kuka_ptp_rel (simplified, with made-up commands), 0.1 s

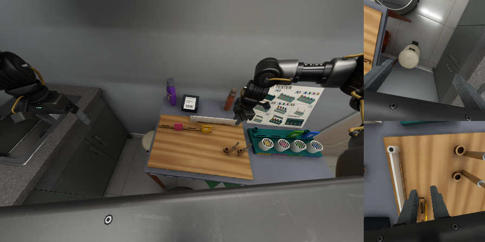R joints 97 46 -113 109 -72 -1 63, 480 -332 176, 0 -1 -100, -100 1 0, 23. L joints 135 56 -130 125 -76 19 150, 415 395 337, 0 0 -100, 4 100 0, 110. Torso joints 888. Base. Camera 122 -5 713, 57 -4 -82, -8 -100 0

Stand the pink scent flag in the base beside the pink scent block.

R: PTP_REL {A1 -1.01, A2 -3.47, A3 0.82, A4 -1.11, A5 -0.04, A6 -0.17, A7 2.14}
L: PTP_REL {A1 -0.03, A2 0.00, A3 -0.02, A4 -0.06, A5 0.01, A6 -0.01, A7 -0.06}
